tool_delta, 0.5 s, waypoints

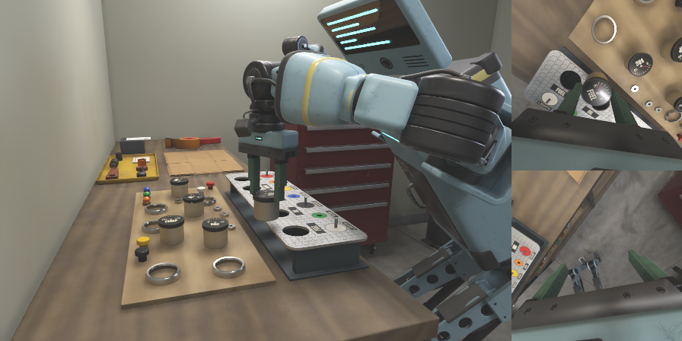R 139 76 1311, 0 100 0, 32 0 95, 110. L 21 201 655, -1 100 0, -72 -1 69, 53. Base. Camera 1152, 0 24 97, 100 0 0

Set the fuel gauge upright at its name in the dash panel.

R500500499500500499500 L485444506501500446489
